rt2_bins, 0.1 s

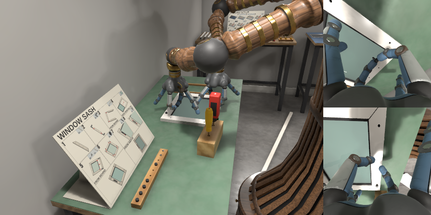R 460 -68 50, 0 0 -100, -64 77 0, 24, tips 0 -22 179, 146 0 158, 0 22 179, -146 0 157. L 668 25 54, 0 -1 -100, 30 95 0, 7, tips 0 13 162, 124 0 173, 0 -14 162, -128 0 172. Base. Camera 442 1147 653, 23 -86 -46, -97 -23 -6

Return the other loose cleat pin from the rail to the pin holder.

0 128 128 128 128 128 128 224 128 128 128 128 128 128 128 128 128 128 128 128 118 128 126 128 129 139 255 128 128 128 128 128 128 128 128 128 128 128 128 128 128 128
